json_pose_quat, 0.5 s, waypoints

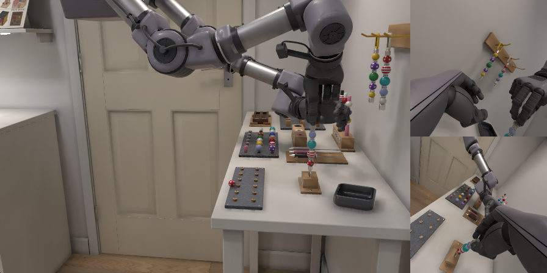R 571 -293 161, 0 0 -100, 7 100 0, 5, tips 15 37 125, 21 58 126, 5 57 125, -12 43 56, -28 40 51. L 620 -186 142, 0 -98 -19, -95 6 -29, 21, tips 15 -29 125, 22 -65 126, 5 -65 125, -12 -65 122, -32 -65 109. Base. Camera 481 -1140 338, -17 95 -25, 99 17 -2
{"right": {"position": [0.571, -0.293, 0.161], "rotation": [0.001, 0.037, 0.999, -0.002], "gripper": 0.005, "thumb": [0.015, 0.037, 0.125], "index": [0.021, 0.058, 0.126], "middle": [0.005, 0.057, 0.125], "ring": [-0.012, 0.043, 0.056], "little": [-0.028, 0.040, 0.051]}, "left": {"position": [0.620, -0.186, 0.142], "rotation": [0.376, 0.456, -0.623, 0.512], "gripper": 0.021, "thumb": [0.015, -0.029, 0.125], "index": [0.022, -0.065, 0.126], "middle": [0.005, -0.065, 0.125], "ring": [-0.012, -0.065, 0.122], "little": [-0.032, -0.065, 0.109]}, "base": [0.000, 0.000, 0.000]}

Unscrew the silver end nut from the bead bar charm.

{"right": {"position": [0.569, -0.293, 0.160], "rotation": [0.002, 0.514, 0.858, -0.001], "gripper": 0.015, "thumb": [0.016, 0.031, 0.125], "index": [0.021, 0.063, 0.126], "middle": [0.005, 0.063, 0.125], "ring": [-0.012, 0.042, 0.059], "little": [-0.028, 0.039, 0.053]}, "left": {"position": [0.619, -0.186, 0.142], "gripper": 0.020, "thumb": [0.015, -0.030, 0.124], "index": [0.022, -0.066, 0.126], "ring": [-0.013, -0.065, 0.122]}}
